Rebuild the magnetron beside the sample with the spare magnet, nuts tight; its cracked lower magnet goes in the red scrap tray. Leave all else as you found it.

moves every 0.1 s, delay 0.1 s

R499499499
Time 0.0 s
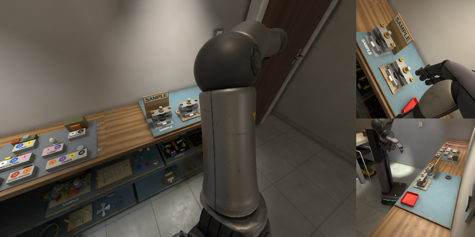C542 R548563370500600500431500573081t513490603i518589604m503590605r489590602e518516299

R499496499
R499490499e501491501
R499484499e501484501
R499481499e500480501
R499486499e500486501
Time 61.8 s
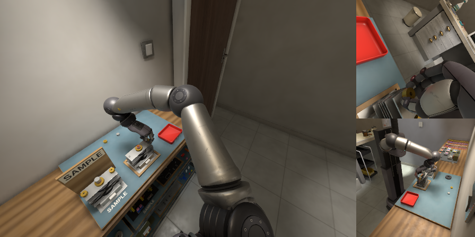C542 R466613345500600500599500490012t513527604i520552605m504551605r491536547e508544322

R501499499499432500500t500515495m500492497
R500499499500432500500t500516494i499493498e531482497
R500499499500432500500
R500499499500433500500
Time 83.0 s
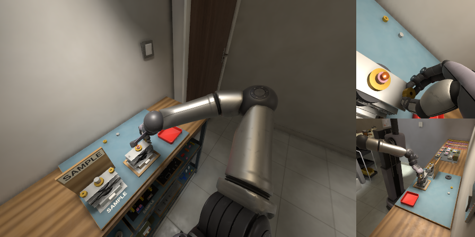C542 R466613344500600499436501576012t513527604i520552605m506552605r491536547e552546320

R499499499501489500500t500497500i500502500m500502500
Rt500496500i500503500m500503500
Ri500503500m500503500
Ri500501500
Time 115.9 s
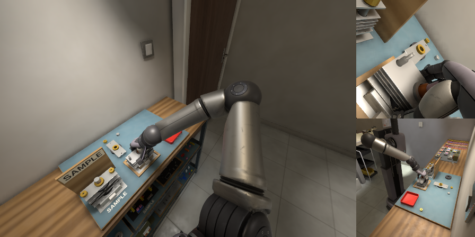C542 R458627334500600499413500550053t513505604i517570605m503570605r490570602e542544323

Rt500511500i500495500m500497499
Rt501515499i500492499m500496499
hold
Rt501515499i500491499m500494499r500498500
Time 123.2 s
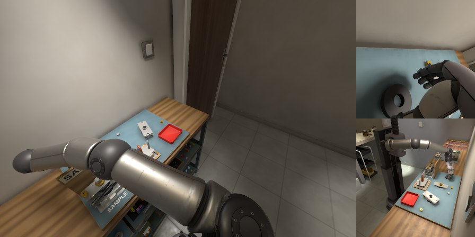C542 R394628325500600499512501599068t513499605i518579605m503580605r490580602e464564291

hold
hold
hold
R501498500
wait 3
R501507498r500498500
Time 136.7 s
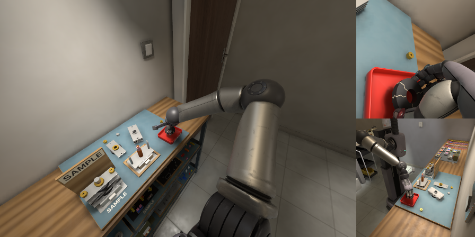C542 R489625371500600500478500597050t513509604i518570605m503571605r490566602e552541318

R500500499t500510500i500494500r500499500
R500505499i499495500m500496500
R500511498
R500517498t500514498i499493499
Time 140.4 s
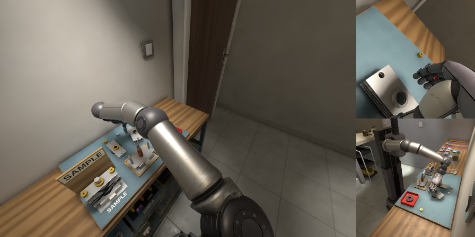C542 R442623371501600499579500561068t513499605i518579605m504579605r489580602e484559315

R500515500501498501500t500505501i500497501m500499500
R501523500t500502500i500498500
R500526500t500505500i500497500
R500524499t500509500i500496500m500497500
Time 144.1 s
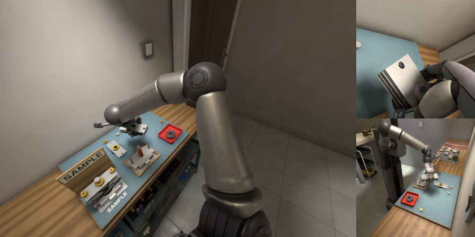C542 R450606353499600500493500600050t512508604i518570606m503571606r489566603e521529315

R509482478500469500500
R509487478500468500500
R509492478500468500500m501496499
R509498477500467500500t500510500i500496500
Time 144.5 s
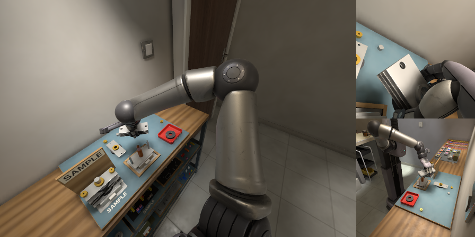C542 R453601346499600500457499590050t512508604i518569605m503570606r489565603e536530315

R509502477500467500500
R509505477500468500500t500509500
R509507478500469500500t500512499i499495500
R507510482500475499500t500515499i499493500m500495499
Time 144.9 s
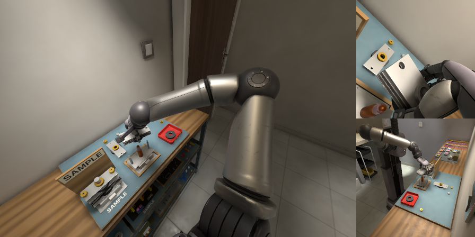C542 R457602338499600500425499567050t512507605i518569605m504570605r489565603e547536316

R505510487500482499500
R502508493500490500500t500516498i500492499m500494499r500498499
hold
R500500498500499500500
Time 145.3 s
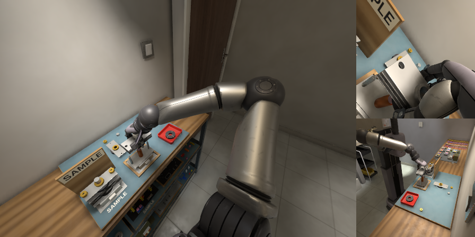C542 R458606334499600500413499550050t513508605i518569605m504571605r489565602e551539317

hold
Rt500514499i499493500
R499499499t500511499i499495500m500495499r501499500
Rt500510499m500496499
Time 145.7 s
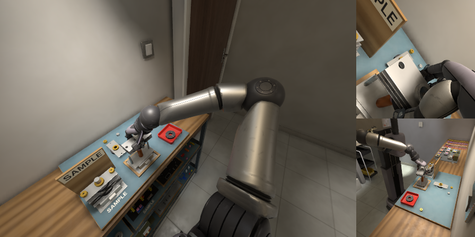C542 R459606334500600500413500549050t513508605i518569605m504570605r489565602e551539317

R498501499500499500500t500509500i500496500
R496505497500498499500t500511499i500495499m500495499r500499500
R495510497500497499500t500515499i500493500m500494500
R495515497t500516498i499492499m500494499
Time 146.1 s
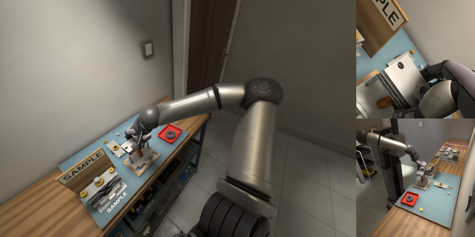C542 R458607334500600500412500548050t513508605i518569605m504570605r490565602e550539318

R497517498r500498500
R499518499
R500517499
R500517499t500513499i500494500m500495500
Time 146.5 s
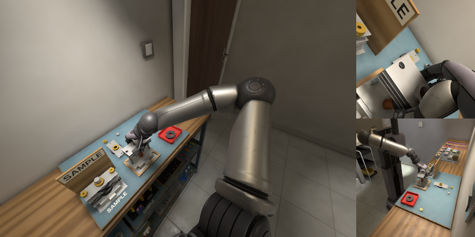C542 R457614334500600500412500547049t513508604i517569605m503570605r489565602e547540320

R499517499t500511500i500495500m500496500
R500521499t500510500i500496500
R498520500t500511499
R499518500t501516498i500494499m501495499
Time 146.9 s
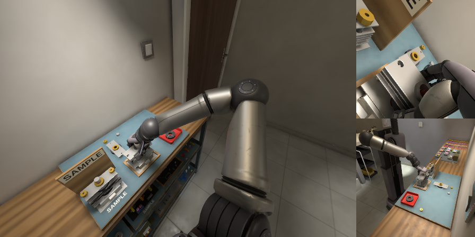C542 R457620334500600500412500547050t513506605i517568605m503569605r489565602e545542321

R499517499t500518498
R499515499
R499513500t500509500i500497500m500498500
Rt500499500i500500501m499500500r500499500
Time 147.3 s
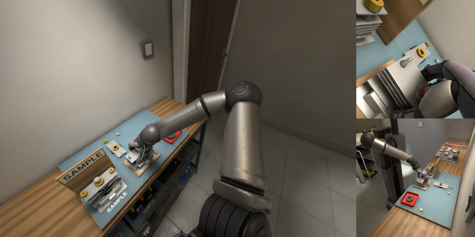C542 R457626334500600500412500547050t513507604i518568605m504569605r490564602e543544323

R499503500t500498500i500502500m500502500r500502500
R499501499t500497500i500503500m500503500r500504500
Rt500497500i500504500m500504500r500505500
Rt500494500i500509500m500508500r500512500
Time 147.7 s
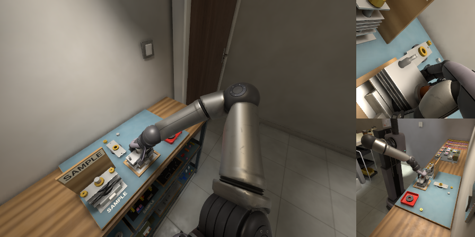C542 R457627334500600500412500547055t513504604i518570605m503571605r489567602e543545324

Rr500512500
Rt500498500
hold
hold
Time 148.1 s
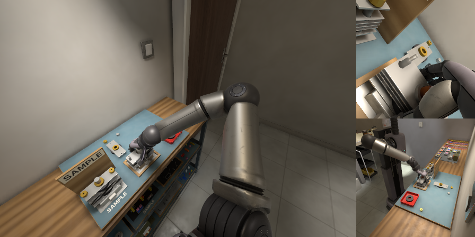C542 R457627334500600500412500547067t513500605i518579605m503579605r489579602e542545324

hold
hold
R499500499
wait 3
R499490499t500499500i500501500m500501500r500501500
R499479499e506492494
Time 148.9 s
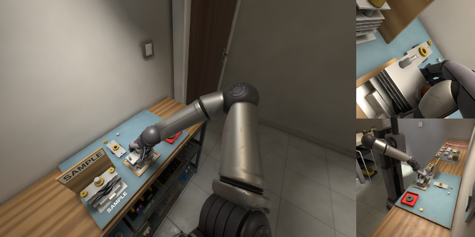C542 R457627334500600500412500547067t513500605i518579605m503579605r489579602e542545324

R497462500500502500500e509486490
R495449500500506500500e508480486
R490442502500514500500
R484444505500523500500
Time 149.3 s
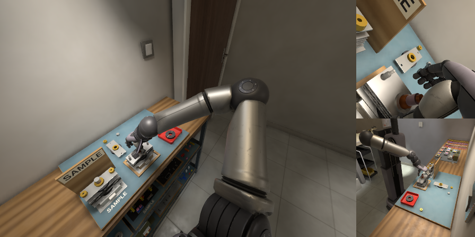C542 R456614334500600500414500550069t513499604i518579605m503579605r489580602e544541321

R476462508500534500500
R470482511500543500500
R466501513501548500500
R464511513501549500500
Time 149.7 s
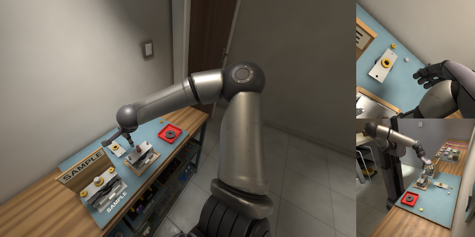C542 R446602338500600499448501585069t513499604i518579605m503579605r489580602e528528314

R464517513501549500500
R465520512501549500500
R466521512501549500500
R467524512501548500500
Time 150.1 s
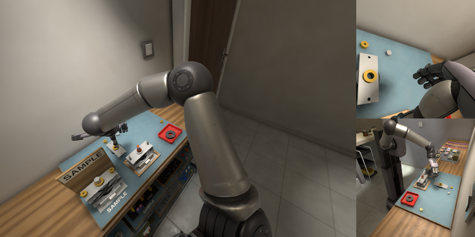C542 R436608343501600500497500600069t513499604i518579605m503579605r489580602e507529311

R469531511501544501500
R472537509501539501500
R479538507501530501500
R485532505501521501500
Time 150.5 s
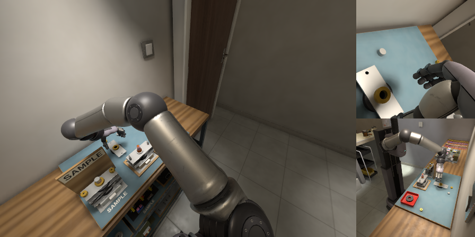C542 R426619346501600500548500588069t513499604i518579605m503579605r489580602e484544308

R492520503501512501500
hold
hold
R501499499500500500500
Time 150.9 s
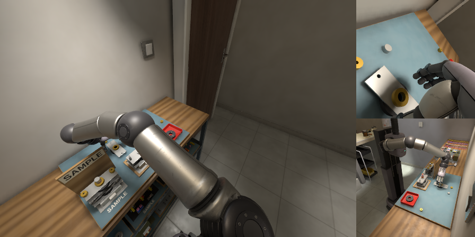C542 R423627348500600500560500580069t513499604i518579605m503579605r489580602e476556306

hold
R500499499
Rt500499500i500502500m500501500r500499500
Rt500496500i501505500m501503500r500485498
Rt500493499i502508499m501507500r501462484
Rt500492499i502508499m502509500r502456463
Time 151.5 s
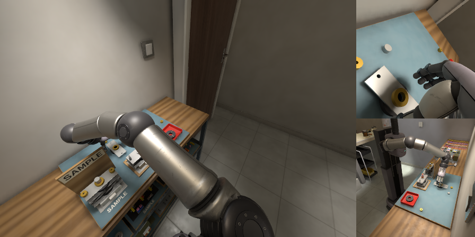C542 R423626348500600500560500580074t513496604i518583605m504581605r489572602e476556306

Rr502470457
Rr502488471
hold
Rr500500495
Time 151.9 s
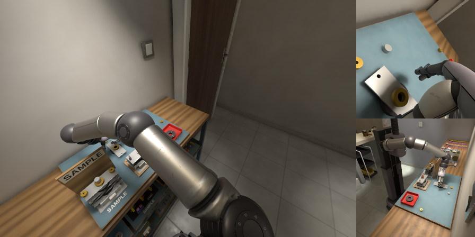C542 R422627348500600500560500580081t512490603i520590604m505589605r491534561e476556306

R500500499t500508501i500496501m500496500
R501508499t500509501i500488501m500489500
R501517499500501500500t500508501i500493501m500489500
R501521499t500506500i500495500m500496500
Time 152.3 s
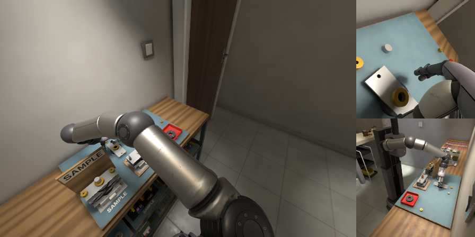C542 R422627348500600500560500580077t513495604i520585605m505585605r492534556e476556306

R501520499t500508500i500493500m500493500
R501513499t500511500i500489500m500490500
R500507499t500506500i500490500
Rt500505500i500496500m500495500
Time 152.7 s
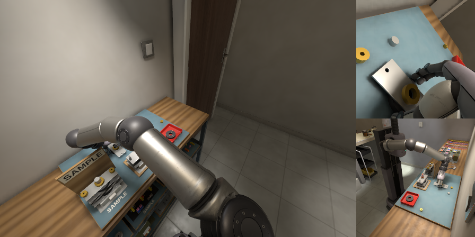C542 R423634348500600500561500579055t513506604i520573606m505573606r491534556e475561307

Ri500499500m500499500
Rt501510500i500497500m500497499r500500498
Rt501516499i499493500m500493499
Rt501518498i499492499m500492498r500500497
Rt501518498i499490499m500491498
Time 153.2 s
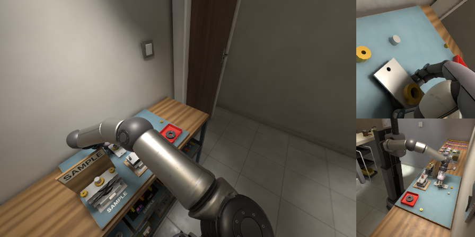C542 R423635348500600500561500579050t512509605i520571605m505571605r492534554e475561307

Rm500490498r500500498
Rr500500498
Rm500491499r500500498
hold
Rr500500498
R501498499
R502492499500498500500
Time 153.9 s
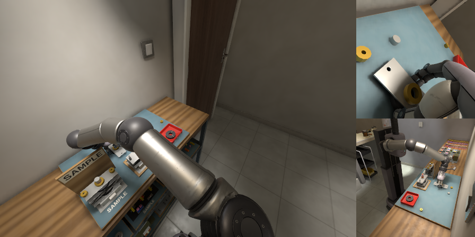C542 R423635348500600500561500579050t512509605i520571605m505570605r492534550e475561307

R504484498500496500500t502518498r500501498
R507471496500491500500
R511461495500487500500
R514453494500484500500
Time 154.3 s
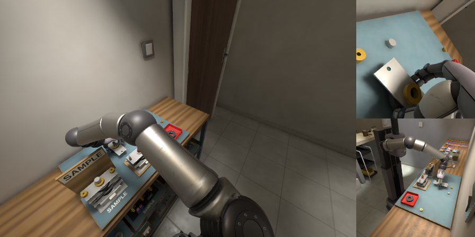C542 R425627347500600499553500585050t513509605i520571605m505570605r491535548e480552308

R515452494500482500500r500501499e531453501
R517457493500479500500
R519464492500476500500
R522471491500473500500
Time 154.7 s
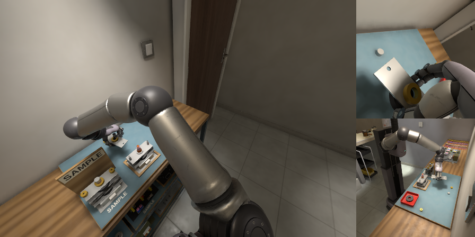C542 R430614345500600500535500594050t513509605i520571605m505570605r491536547e488540309

R523474490500472500500
R523477490500471500500
R523478490500471500500
R524482490500470500500
